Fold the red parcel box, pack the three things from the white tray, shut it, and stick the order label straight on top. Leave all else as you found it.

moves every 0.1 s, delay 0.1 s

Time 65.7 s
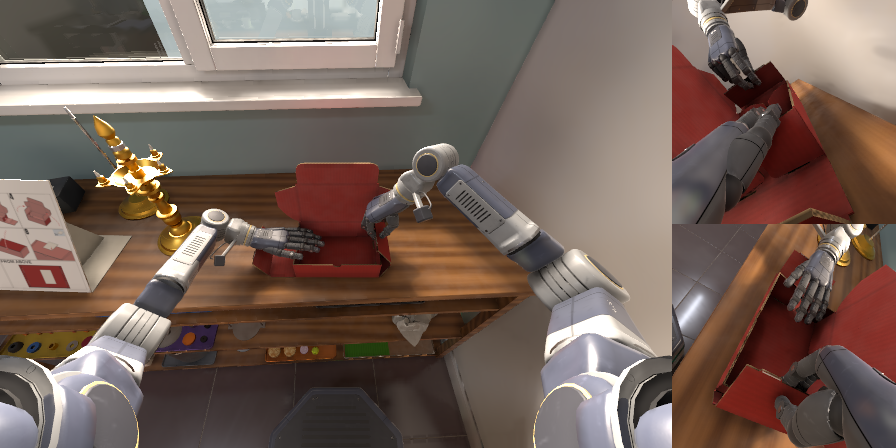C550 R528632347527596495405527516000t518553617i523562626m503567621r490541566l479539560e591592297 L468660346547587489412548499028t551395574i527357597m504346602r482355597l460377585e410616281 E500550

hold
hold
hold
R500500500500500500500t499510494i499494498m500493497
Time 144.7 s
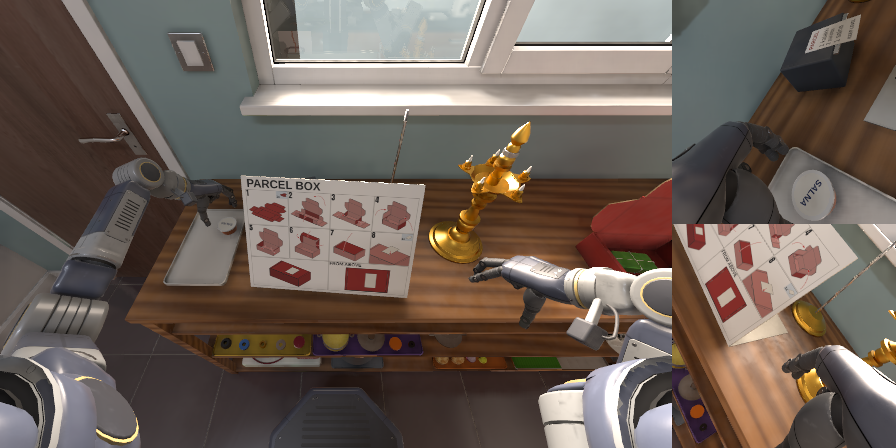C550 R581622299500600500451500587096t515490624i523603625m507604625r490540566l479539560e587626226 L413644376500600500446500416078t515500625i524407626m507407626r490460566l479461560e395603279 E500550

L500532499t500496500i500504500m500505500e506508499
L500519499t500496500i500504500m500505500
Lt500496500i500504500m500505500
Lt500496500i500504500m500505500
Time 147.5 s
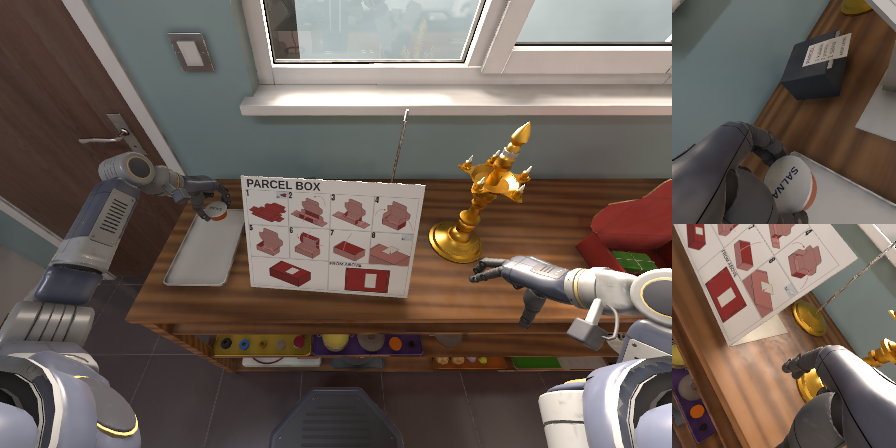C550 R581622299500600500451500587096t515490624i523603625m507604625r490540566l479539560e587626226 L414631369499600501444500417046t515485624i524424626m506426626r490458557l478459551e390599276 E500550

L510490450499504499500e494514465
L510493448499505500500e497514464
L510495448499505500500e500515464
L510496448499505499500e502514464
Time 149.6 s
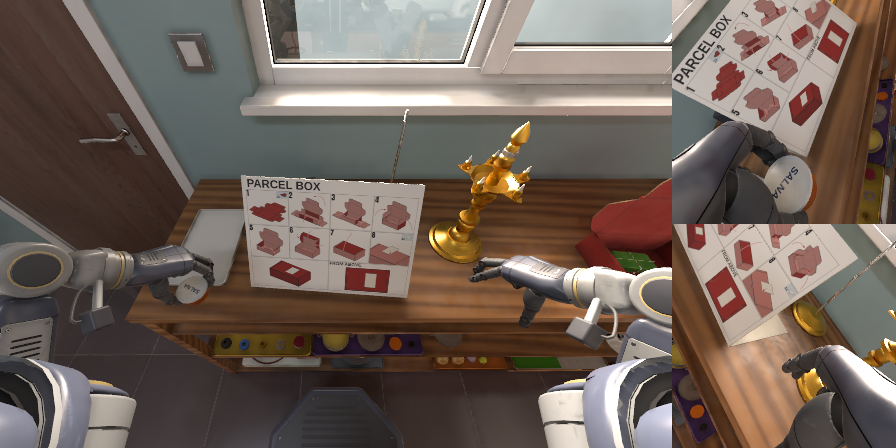C550 R581622299500600500451500587096t515490624i523603625m507604625r490540566l479539560e587626227 L425623306500600500429500430046t515485624i524424626m506426626r490458556l478459551e395617229 E500550

B500495500
B500489500
B499483499
B499478499
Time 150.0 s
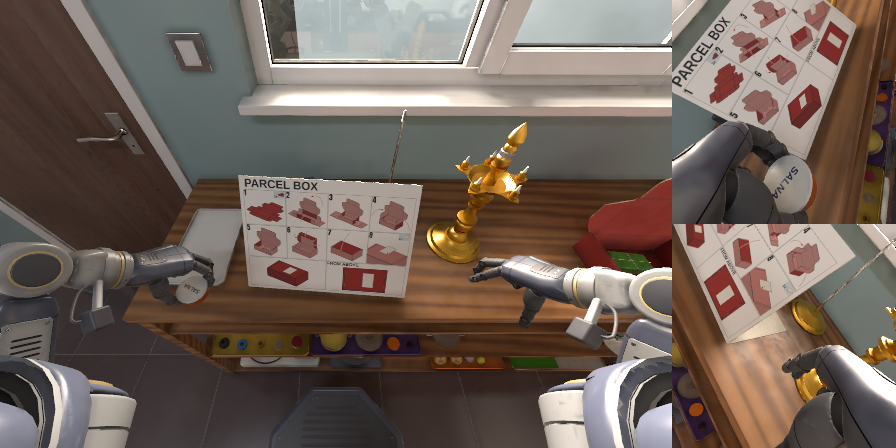C550 R581622299500600500451500587096t515490624i523603625m507604625r490540566l479539560e587626227 L425623306501600500429500430046t515485624i524424626m506426626r490458556l478459551e396617229 E500550

B499473499
B500467499
B499462499
B499458499
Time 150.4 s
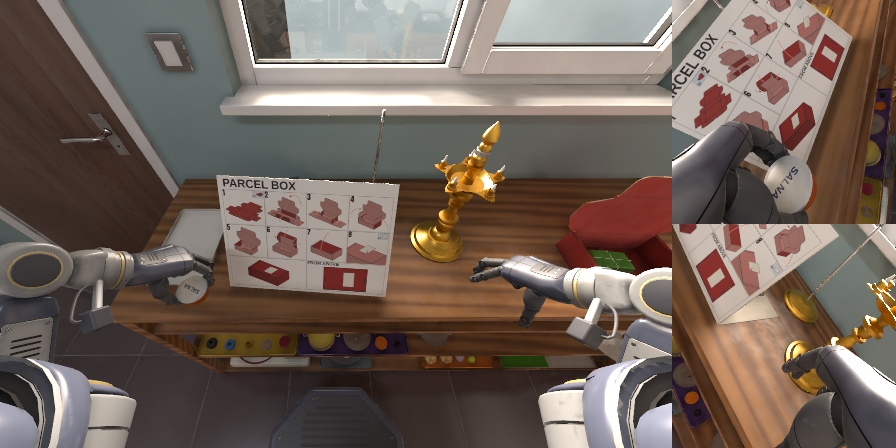C550 R581622299500600500451500587096t515490624i523603625m507604625r490540566l479539560e588626227 L425623306501600500429500430046t515485624i524424626m506426626r490458556l478459551e396617229 E500550

B499454498
B499450498
B498445498
B498442498
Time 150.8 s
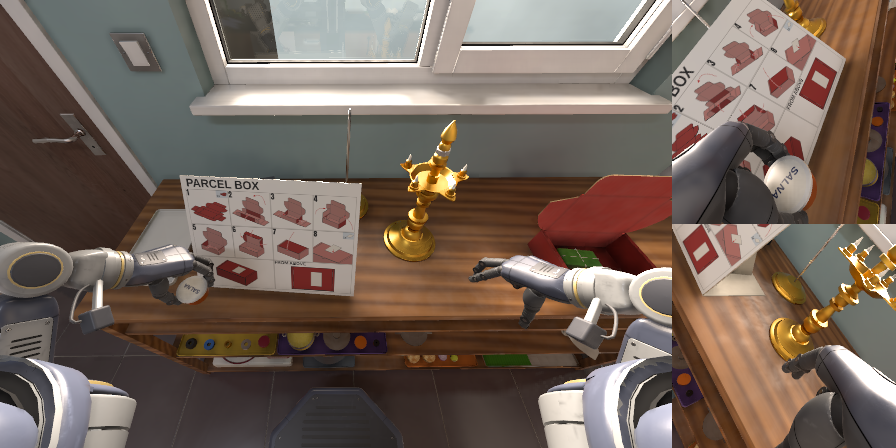C550 R581622299500600500451500587096t515490624i523603625m507604625r490540566l479539560e588626226 L425623306501600500429500430046t515485624i524424626m506426626r490458556l478459551e396617229 E500550

B499439498
B499436498
B498433498
B498431498
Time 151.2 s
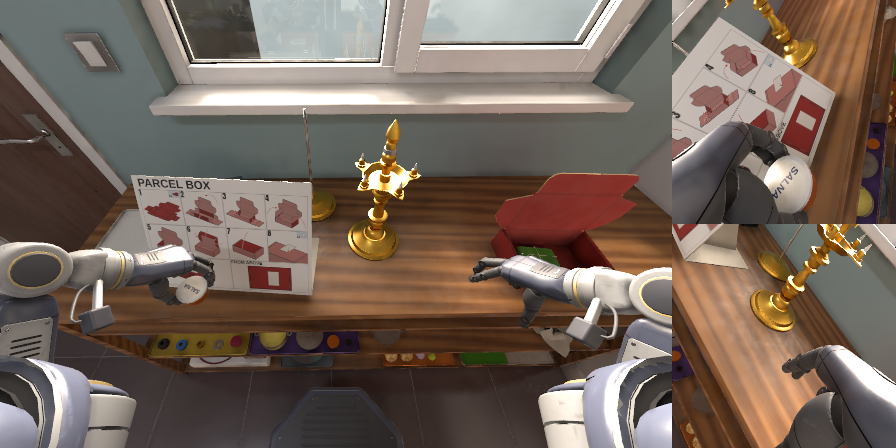C550 R581622299500600500451500587096t515490624i523603625m507604625r490540566l479539560e587626226 L425623306500600500429500430046t515485624i524424626m506426626r490458556l478459551e396617229 E500550

B498430498
B498429498
B498428498
B498428498
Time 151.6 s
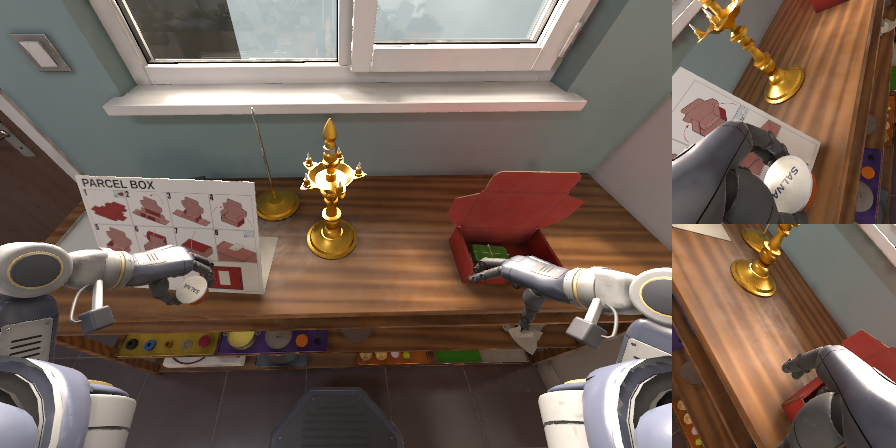C550 R581622299500600500451500587096t515490624i523603625m507604625r490540566l479539560e587626227 L425623306500600500429500430046t515485624i524424626m506426626r490458556l478459551e396617229 E500550

B498429497
Lt500485498m500508498r500499499 B498429497
B498430498
B498431498
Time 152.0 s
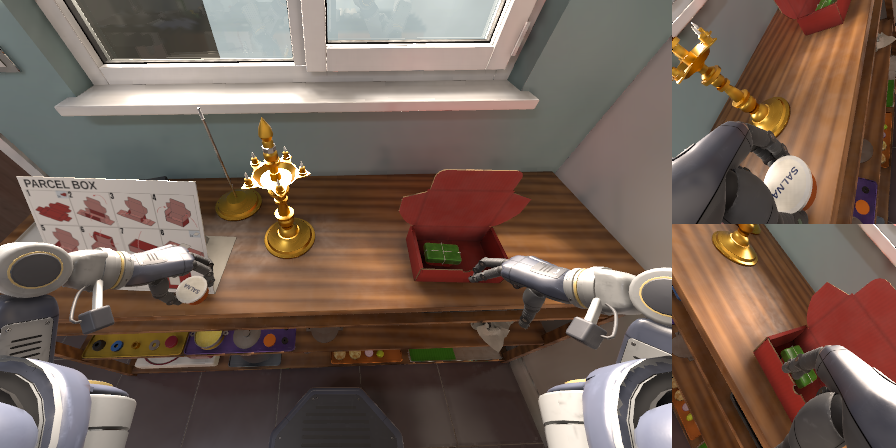C550 R581622299500600500451500587096t515490624i523603625m507604625r490540566l479539560e587626227 L425623306500600500429500430046t515485624i524424626m506426626r490457556l478459551e395617229 E500550

B499433498
B499435498
B498438498
B498442498
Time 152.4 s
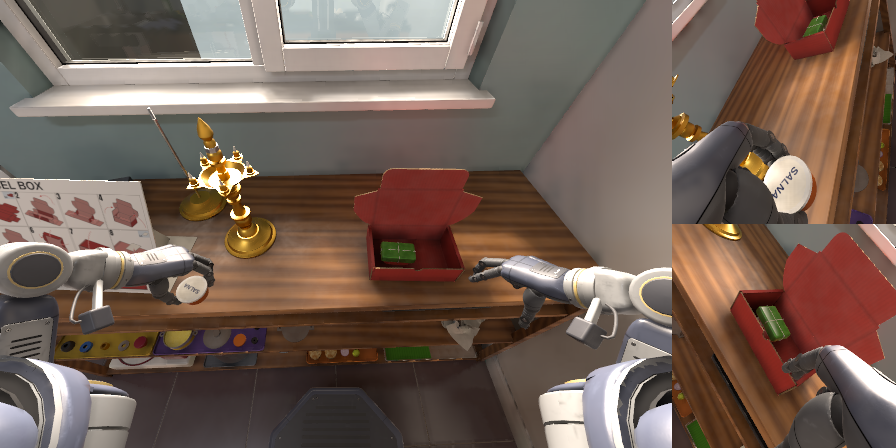C550 R581623299500600500451500587096t515490624i523603625m507604625r490540566l479539560e587626226 L425623306500600500429500430046t515485624i524424626m506425626r490457556l478459551e395616229 E500550

B499446498
B499449498
B498453499
B499457499
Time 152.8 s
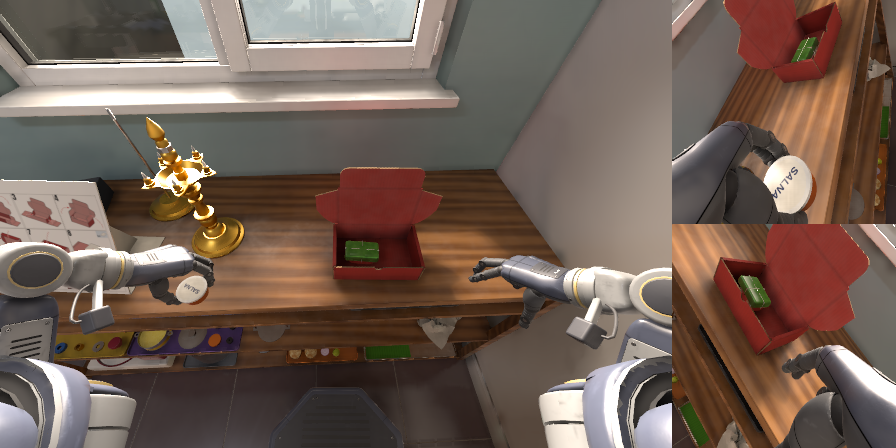C550 R581623299500600500451500587096t515490624i523603625m507604625r490540566l479539560e584626227 L425623306500600500429500430046t515485624i524424626m506425626r490457556l478459551e392617229 E500550

B499462499
B499467499
B499472499
B500477499
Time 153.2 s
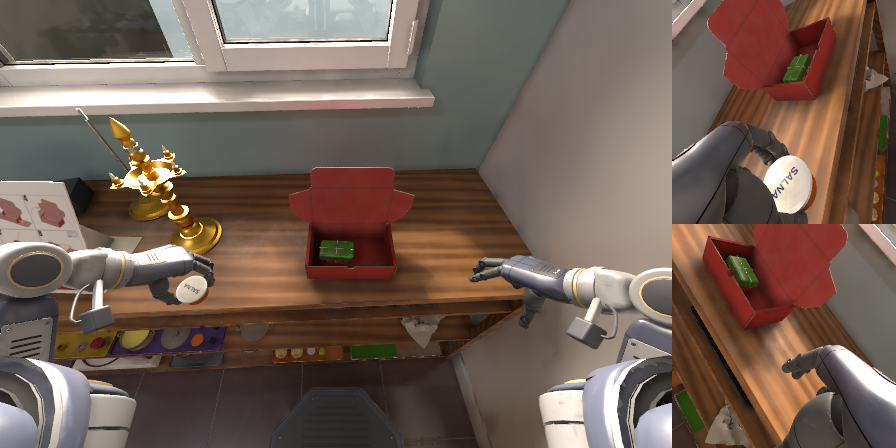C550 R581623299500600500451500587096t515490624i523603625m507604625r490540566l479539560e585626227 L424623306500600500429500430046t515485624i524424626m506425626r490457556l478459551e393617229 E500550

B500483499
B500488499
B500494500
hold
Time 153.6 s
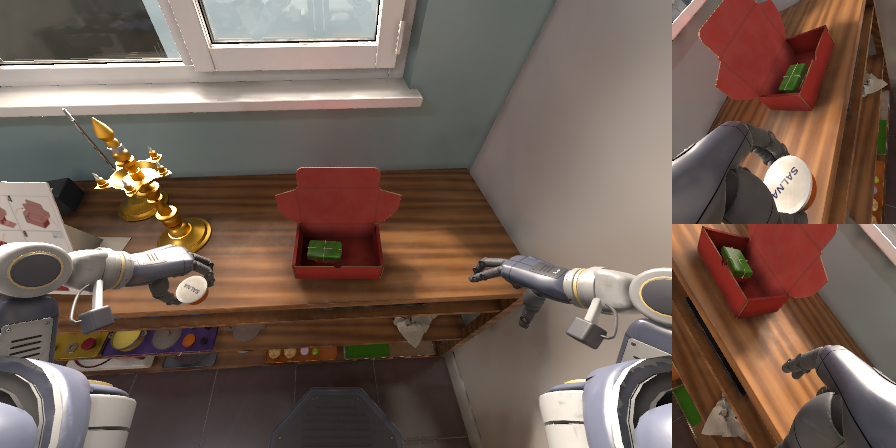C550 R581623299500600500451500587096t515490624i523603625m507604625r490540566l479539560e586626227 L425623306500600500429500430046t515485624i524424626m506425626r490457556l478459551e394617229 E500550

hold
hold
hold
hold
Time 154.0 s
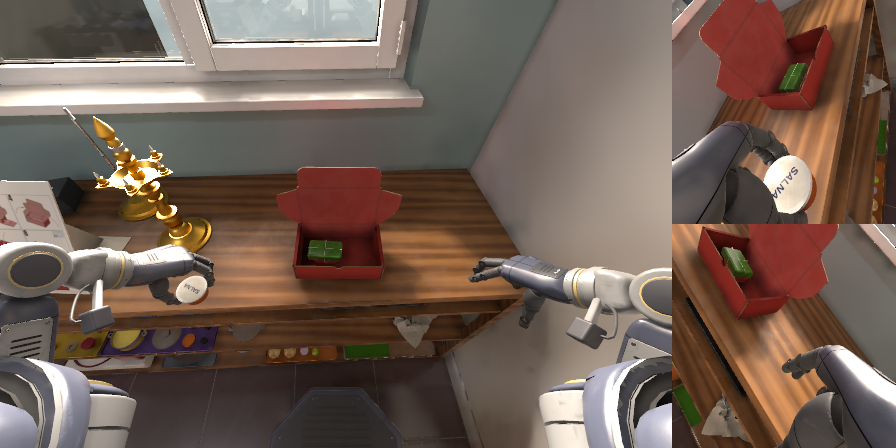C550 R581622299500600500451500587096t515490624i523603625m507604625r490540566l479539560e587626227 L425623306500600500429500430046t515485624i524424626m506425626r490457556l478459551e396617229 E500550

L523501507500495500500
L544502515500489500500
L552502518500487500500
L552503518501487500500
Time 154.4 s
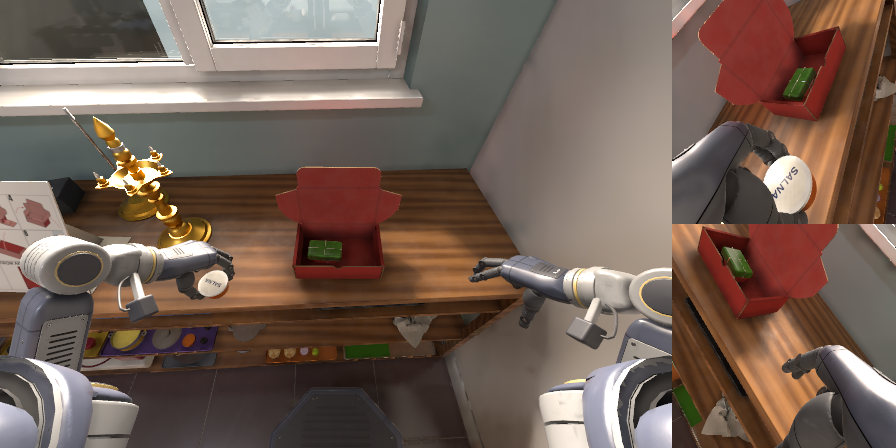C550 R581622299500600500451500587096t515490624i523603625m507604625r490540566l479539560e587626227 L440624312500600499438499421046t515485624i524424626m506426626r490457556l478459551e397619238 E500550

L552503518501488500500
L552502518501488500500
L552502517501487500500e511498555
L552503517500487500500
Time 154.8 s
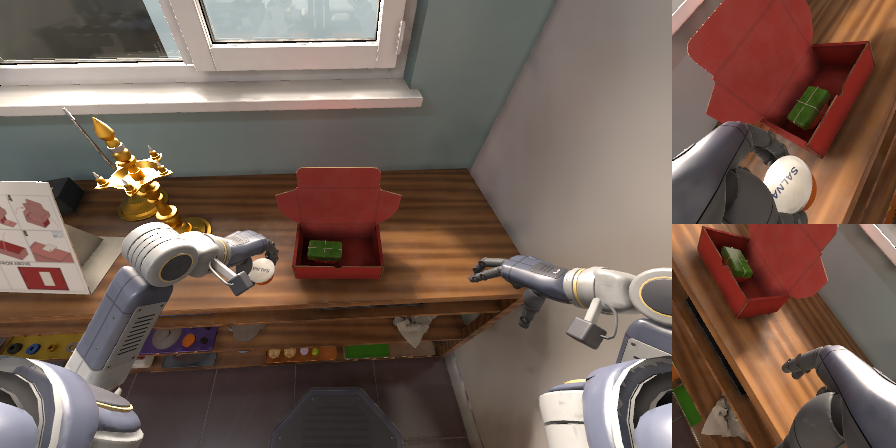C550 R581622299500600500451500587096t515490624i523603625m507604625r490540566l479539560e587626227 L460625319500600499452500412046t515485624i524424626m506426626r490457556l478459551e399620253 E500550

L551503518500487500500
L551503518501487500500t502485498
L551502518501488500500
L551502518501488500500e540487546
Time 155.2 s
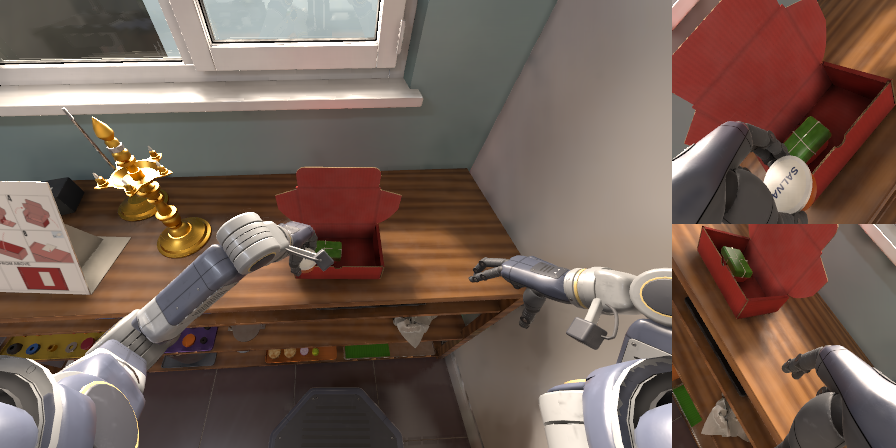C550 R581622299500600500451500587096t515490624i523603625m507604625r490540566l479539560e587626226 L486627328499600499473499404046t515485624i524424626m506426626r490457556l478459551e415617283 E500550

L551503517501487499500e543485540
L551503518501487499500
L549505520501488500500
L543510522501490500500
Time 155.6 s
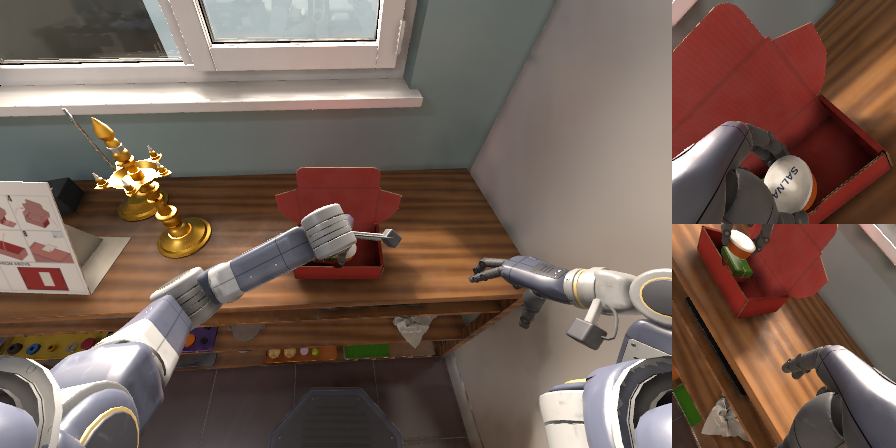C550 R581623299500600500451500587096t515490624i523603625m507604625r490540566l479539560e586626226 L508629336499600500492499400046t515485624i524424626m506426626r490457556l478459551e436611298 E500550

L527523526500494499500
L510537528500497499500e506502499
L500547520e496509492
L497549510e495514487
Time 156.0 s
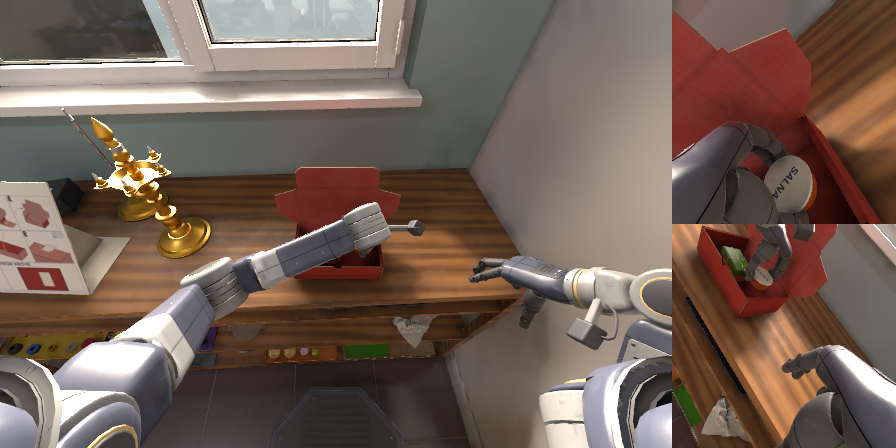C550 R581623299500600500451500587096t515490624i523603625m507604625r490540566l479539560e586626226 L516644347499600499498499400046t515485624i524424626m506426626r490457556l478459551e442611299 E500550

L497534503
L498516501
L498509500
L498507500
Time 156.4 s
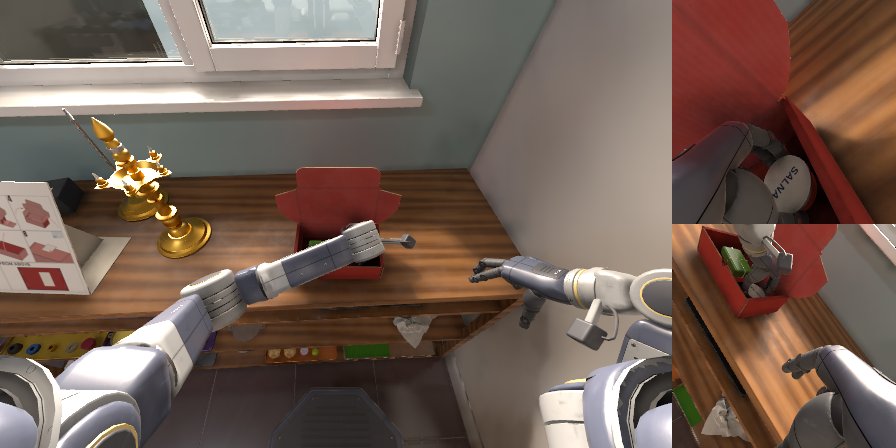C550 R581623299500600500451500587096t515490624i523603625m507604625r490540566l479539560e586626226 L516654348500600500498500400046t515485624i524424626m506426626r490457556l478459551e442614296 E500550

L498504500
hold
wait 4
L498499499
hold
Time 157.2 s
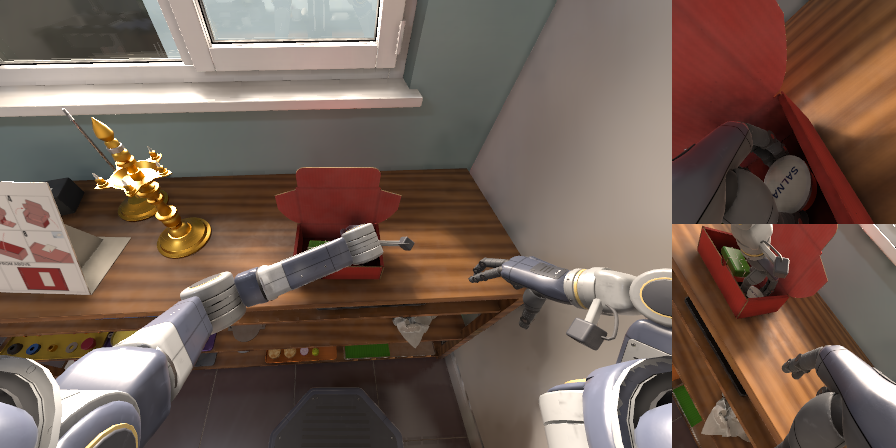C550 R581623299500600500451500587096t515490624i523603625m507604625r490540566l479539560e586626226 L516655348500600500498500400046t515485624i524424626m506426626r490457556l478459551e441615295 E500550

hold
hold
Lt500493499i500504499m500504499
Lt499500500i500501500m500501500
Lt500501500i500498500m500498500
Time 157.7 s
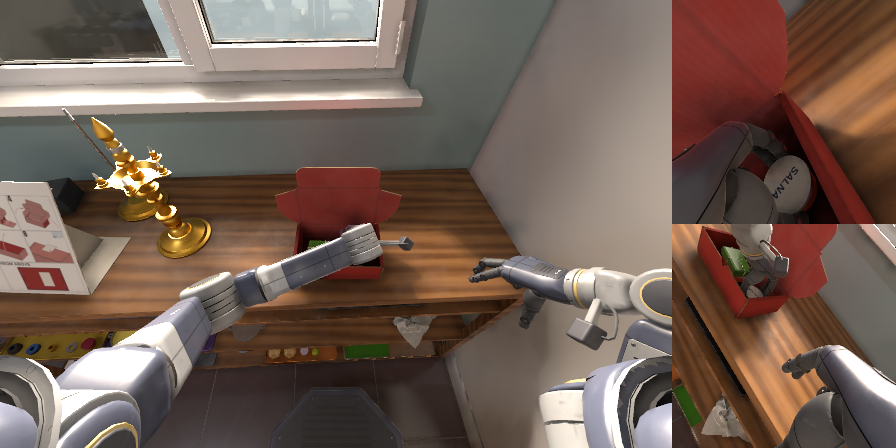C550 R581623299500600500451500587096t515490624i523603625m507604625r490540566l479539560e586626226 L516655348500600500498500400047t515486624i524424625m506425626r490457556l478459551e441615295 E500550

Lt500502500i500497500m500497500
Lt500503500i500496500m500496500
Lt500507500i500492500m500490500r500501502l500501502
Lt500509500i500489500m500488500r500504503l501503503
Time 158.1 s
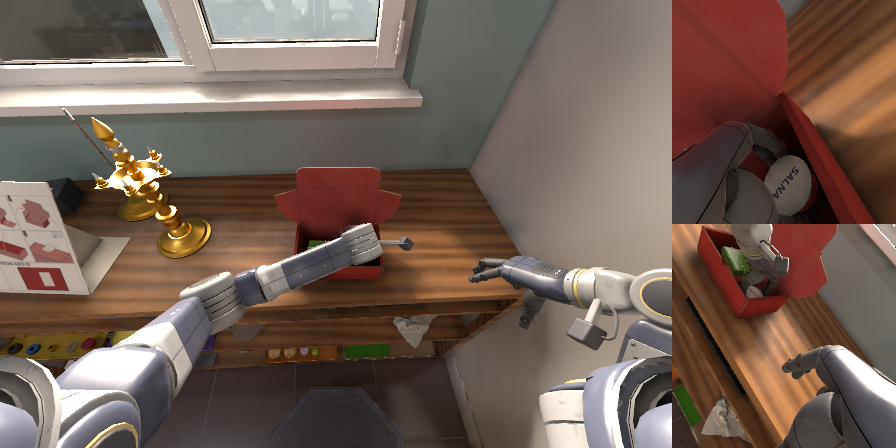C550 R581623299500600500451500587096t515490624i523603625m507604625r490540566l479539560e586626226 L516655348500600500498500400057t515491624i524418626m506419626r490457556l478459551e441615295 E500550

Lt500506500i500492500r500502506l500502505
Lr500501504
Ll500500502
Lr500500502l501500502
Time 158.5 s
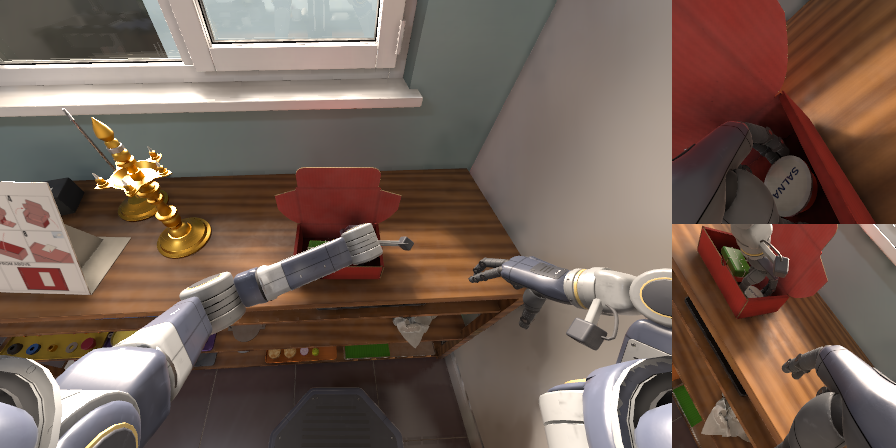C550 R581623299500600500451500587096t515490624i523603625m507604625r490540566l479539560e586626226 L516655348500600500498500400072t515497624i524410626m507410626r490460562l478461557e441615295 E500550

Lr500500502
Lr500500502
Lr500500502l500500502
L499487498r500500502
L499464496r500500502
L499451489e502486514
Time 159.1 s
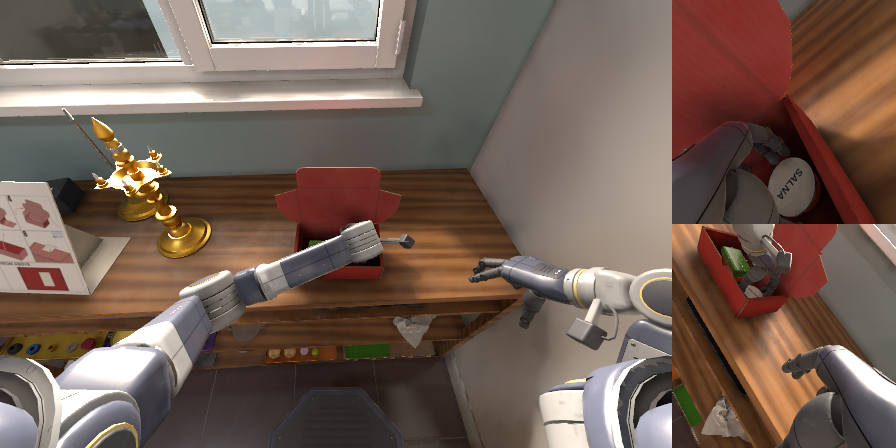C550 R581623299500600500451500587096t515490624i523603625m507604625r490540566l479539560e586626226 L516648348500600500498500400072t515497624i524410626m507410626r490460565l479461559e441613297 E500550

L499450481e502486513
L492459478501505500500e494491506
L482472481501512500500
L473485488501517500500
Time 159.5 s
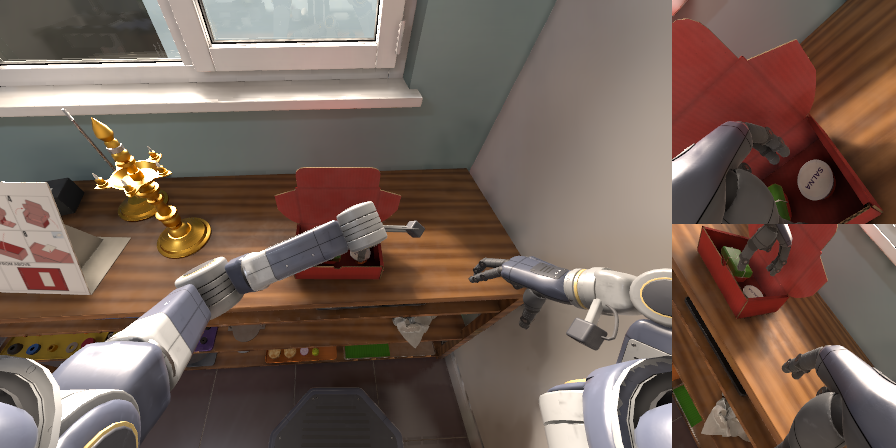C550 R581623299500600500451500587096t515490624i523603625m507604625r490540566l479539560e586626226 L514632341500600501492501400072t515497624i524410626m507410626r490460566l479461559e440610300 E500550

L471494494501519500500
L472498497501519499500
L472499497501518499500
L472498497502518499500e466505479
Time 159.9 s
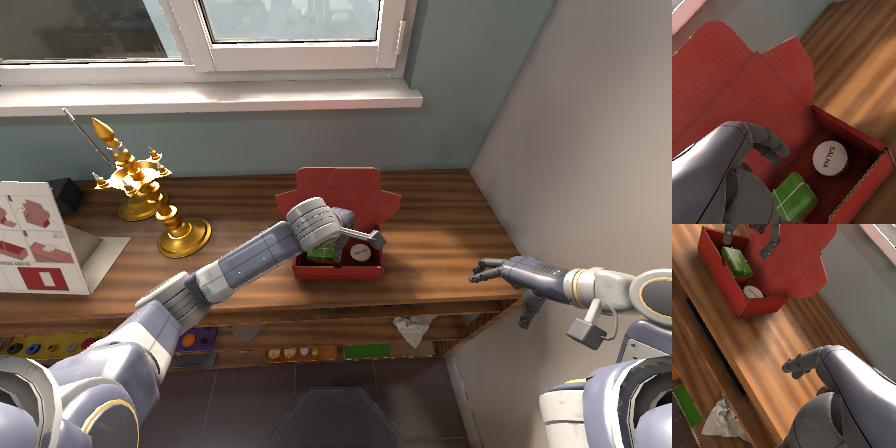C550 R581623299500600500451500587096t515490624i523603625m507604625r490540566l479539560e586626226 L502629339502600503465503406072t515497624i524410626m507410626r490460566l479461559e425613294 E500550

L472498498502519499500e467502478
L472499498501519499500e471501477
L472499498501519499500e474500478
L472498498502519499500
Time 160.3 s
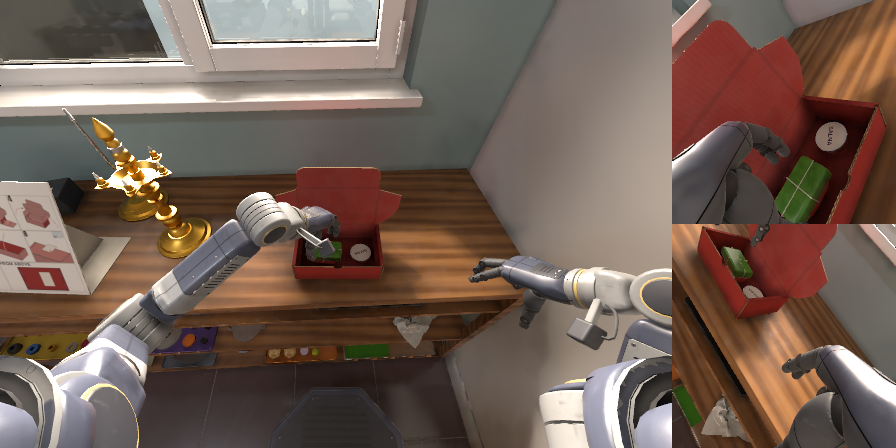C550 R581623299500600500451500587096t515490624i523603625m507604625r490540566l479539560e587626226 L488628338505600505437507423072t515497624i524410626m507410626r490460566l479461559e408614281 E500550

L471498498502519499500
L478499498501514500500
L490499499501506500500
hold
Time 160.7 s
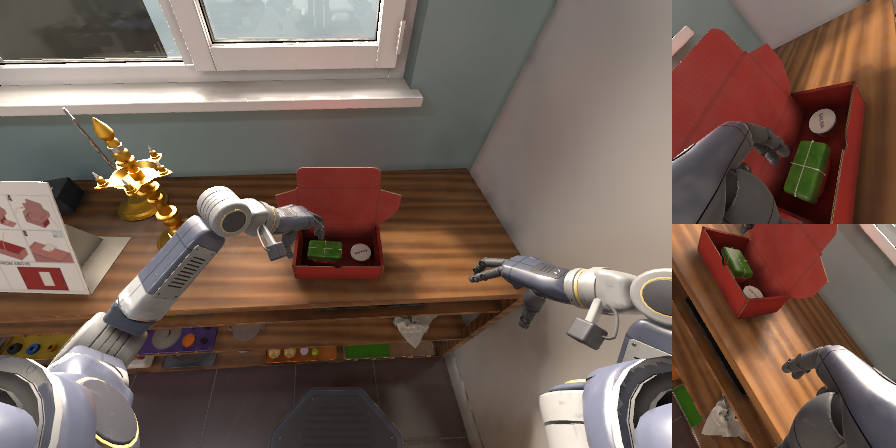C550 R581622299500600500451500587096t515490624i523603625m507604625r490540566l479539560e587626226 L480628338507600506423509437072t515497624i524410626m507410626r490460566l479461559e402614276 E500550

hold
hold
hold
hold
L500501499
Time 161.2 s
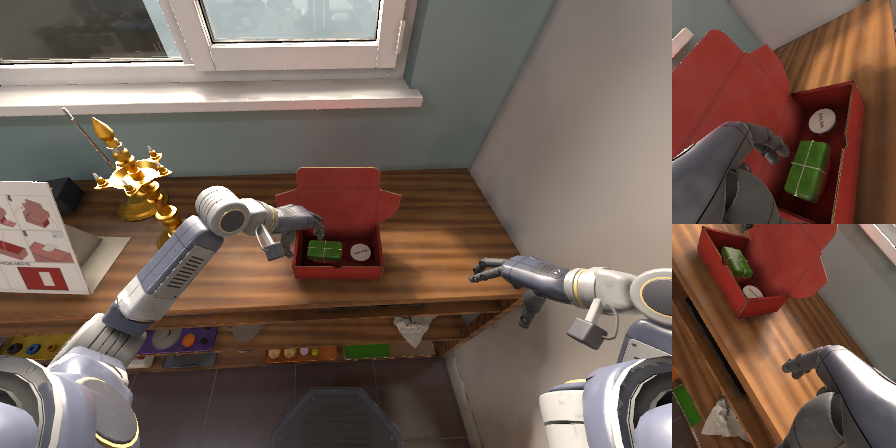C550 R581622299500600500451500587096t515490624i523603625m507604625r490540566l479539560e587626226 L479628338507600506423509437072t515497624i524410626m507410626r490460566l479461559e402614275 E500550

hold
hold
hold
R481493511503503501500t500510500i500493500m500491500 L495501499499508501500t500492500i500507500m500508500
R462487523505507502500t500514500i500489500m500487500 L491503500498515502500t500488500i500511500m500512500
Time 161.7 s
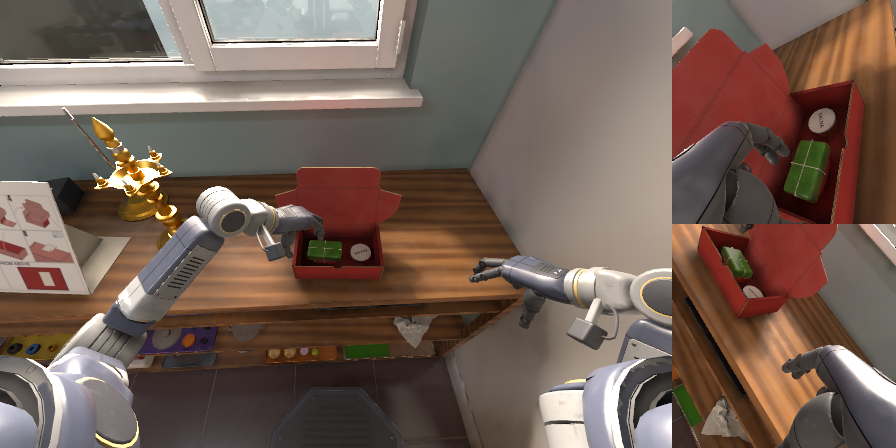C550 R580622300500600500452499588096t515491624i523602625m507603625r490540566l479539560e587626228 L479628338506600506422509439071t515496624i524410626m507411626r490460566l479461559e401613276 E500550

R455484528506508501500t500512500i500490499m500487500 L490504501499516503500t500489500i500511500m500512500
R455484528506507501500t500512500i500490499m500487500 L491504501499517503500t500490500i500512500m500513500
R457485527506507502500t500513500i500488500m500488500 L491504500499517502500t500490500i500512500m500513500
R458485526507508503500t500512500i500487500m500488500 L491504500499517502500t500490500i500506500m500506500e495489508
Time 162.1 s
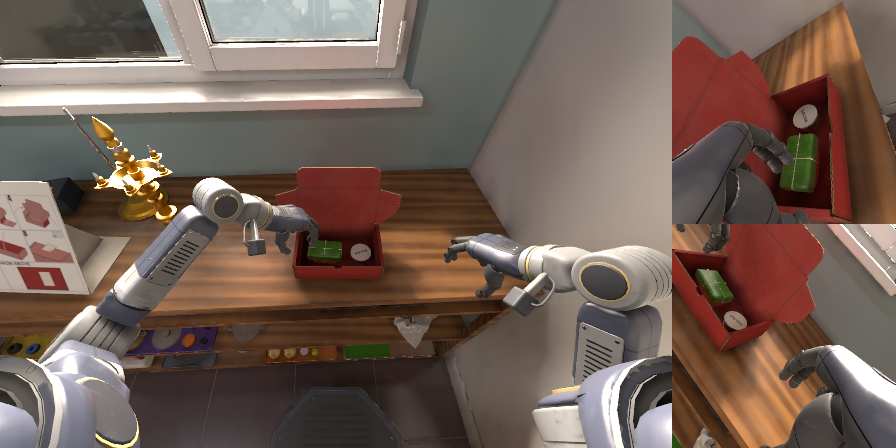C550 R561615313498600509462491592063t515508624i523587625m507585625r490540566l479539560e591625241 L475630338503600502408504461040t515482625i524426626m506428626r490460566l479461559e400609278 E500550

R457484526507508502500t500511500i500487500m500488500 L491504500499517503500t500492500i500506500m500504500
R456484527506508502500t500509500i500490500m500494500e507485553 L492505500499516502500t501492498i499507499m500506498r500500499l500500499
R456485527506508502500t501507499i500496500m500497499r500500499l500500499e500483556 L496513500499513502500t500498500i500503500m500502500r499500500l501500500
R456485527507507502500t500499500i500498500m500497500r500500501l501500500e491482555 L500522500499510503500
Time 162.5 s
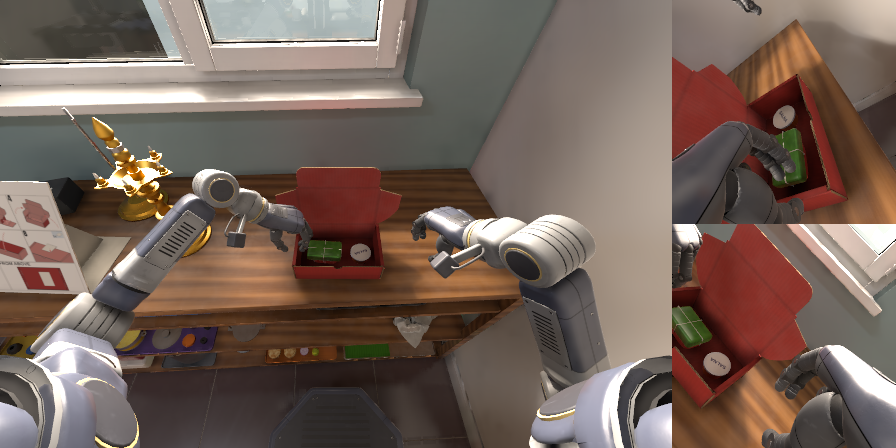C550 R544609325497598517472483595037t515521624i523573625m507573625r490540566l479539560e594620258 L472632339500600501402501482023t515472624i524434626m506435625r490460566l479461559e399606281 E500550

R456485527507507502500t500504500i500497500m500497500r500501500e483482554 L502527500500509503500t499501501m500498500r500500501l500500501
R457485526507508502500t501520495i499489498m499490498r500501498l500500498e476481552 L502525500500508502500
R456484526507508503500t500505500i500498500m500498500r499500500l500500499e471481547 L501514499500505501500
R458484527507507503500t500494501i501503501m500502501r500499501l500500501e469481540 L501504499
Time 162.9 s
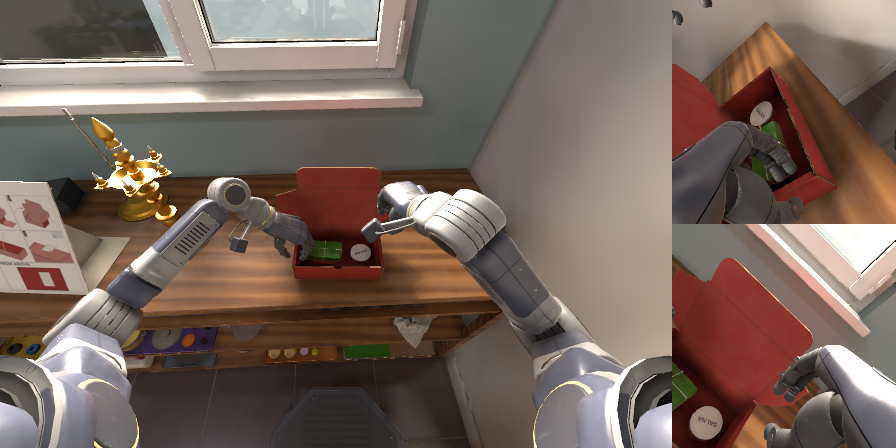C550 R525603338498596527484473595023t515529623i523567625m506568624r490541565l479539559e588612283 L472643339497600500400497497023t515472625i524434626m507434625r490460566l479461560e401607283 E500550

R466480529511505502500l500500501e475483530
R475475530515503502500e483486520
R485472530517501502500e493490511
R493475529517500502500e500494504
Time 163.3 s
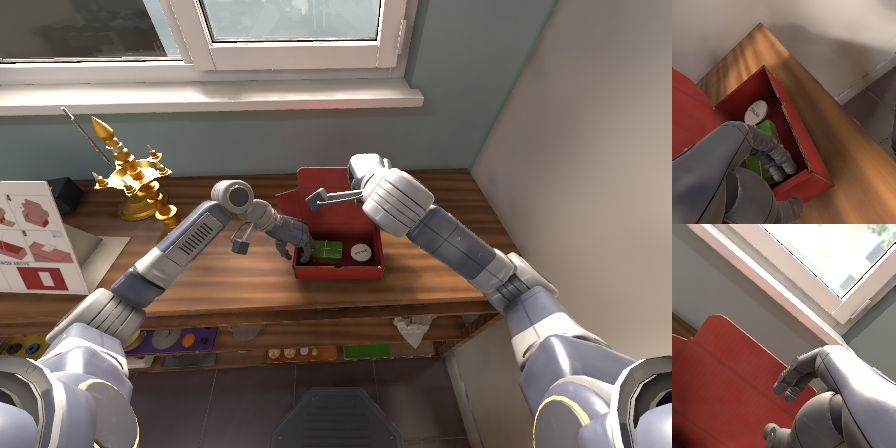C550 R509592353497589545493455589031t515524624i524570626m506570625r490540566l479539559e576602298 L472644339496600500400496498023t515472625i524434626m507434625r490460566l478461560e402607283 E500550

R499494523511500501500e504502497
R501514516503500500500e504508492
R501523513498500500500e503510491
R501523511497500500500e502509493
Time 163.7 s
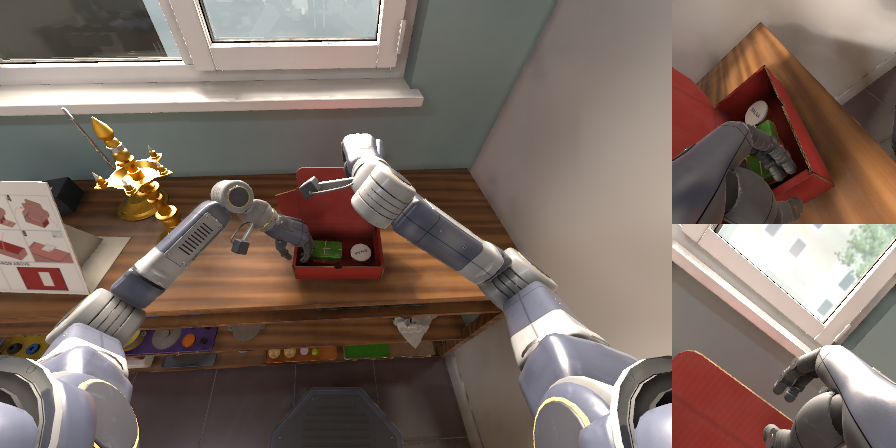C550 R508592364497584555494445583031t515523624i524570626m506570625r490540566l479539559e577604296 L472644339496600500400496498023t515472625i524434626m507434625r490460566l478461560e402607283 E500550

R501515505e501506495
Re501502498
hold
hold
